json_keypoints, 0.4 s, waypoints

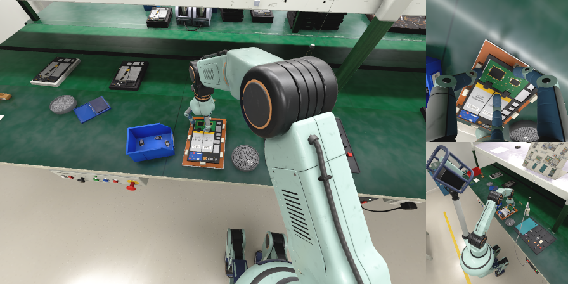R 516 305 42, 0 7 -100, 0 -100 -7, 63, tips 0 -38 147, 35 20 147, -34 20 147. Base. Head 5 58. Camera 50 216 636, 53 5 -85, 9 -100 0
{"arm": {"points": [515.9, 295.8, 161.9, 516.6, 346.2, 45.3, 516.3, 263.4, 39.1], "thumb": [0.0, -37.8, 146.7], "index": [35.3, 20.4, 147.1], "middle": [-34.4, 20.2, 146.8]}, "base": [0.0, 0.0, 0.000], "head": [0.086, 1.012]}

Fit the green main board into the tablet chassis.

{"arm": {"points": [516.2, 295.6, 176.3, 516.9, 344.7, 59.6, 516.6, 264.6, 53.6], "thumb": [0.0, -37.6, 146.7], "index": [32.7, 18.7, 146.4], "middle": [-33.3, 19.1, 146.9]}, "base": [0.0, 0.1, 0.000]}
